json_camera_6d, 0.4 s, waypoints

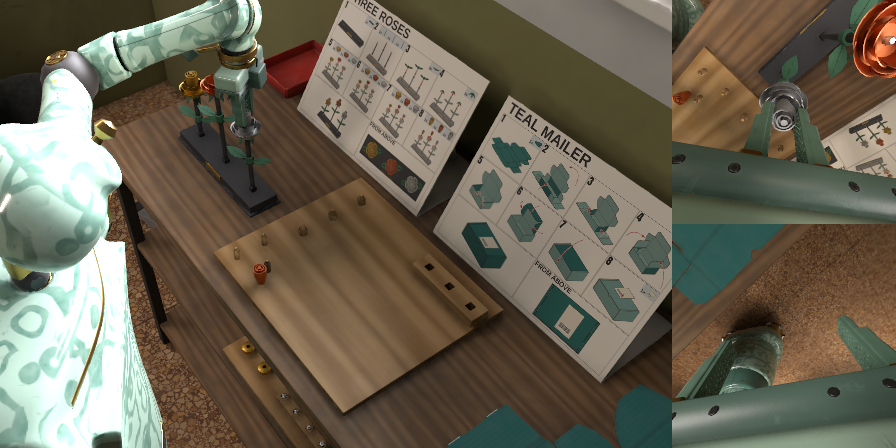R 176 439 823, 0 68 73, 17 72 -67, 110. L -168 -202 1438, 0 67 74, 32 -70 64, 23. Base. Camera 1127, -1 -68 -73
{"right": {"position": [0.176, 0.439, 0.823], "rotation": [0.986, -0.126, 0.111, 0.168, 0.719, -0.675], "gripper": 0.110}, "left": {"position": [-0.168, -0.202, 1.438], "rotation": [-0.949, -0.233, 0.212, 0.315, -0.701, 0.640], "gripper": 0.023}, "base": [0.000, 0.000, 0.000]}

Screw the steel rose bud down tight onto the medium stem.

{"right": {"position": [0.177, 0.439, 0.824], "rotation": [0.986, -0.126, 0.111, 0.168, 0.717, -0.677], "gripper": 0.110}, "left": {"position": [-0.169, -0.200, 1.440], "rotation": [-0.978, -0.158, 0.136, 0.208, -0.720, 0.662], "gripper": 0.035}, "base": [0.000, 0.000, 0.000]}
